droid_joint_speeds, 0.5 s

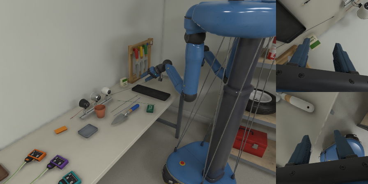R joints -1 -6 132 0 -107 -148, 434 -207 143, 34 1 -94, -47 -86 -18, 52. L joints -8 -10 125 -41 -80 -9, 479 303 165, 56 57 -60, -4 74 67, 52. Torso joints 697. Base. Camera -664 994 779, 76 -42 -49, -49 -87 -1

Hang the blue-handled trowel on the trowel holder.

[0.00, 0.00, 0.00, 0.00, 0.00, 0.00, 0.45, 0.83, -0.07, 0.07, 0.58, -0.24, 0.92, 0.45, 0.000, 0.000, 0.000, 0.000]
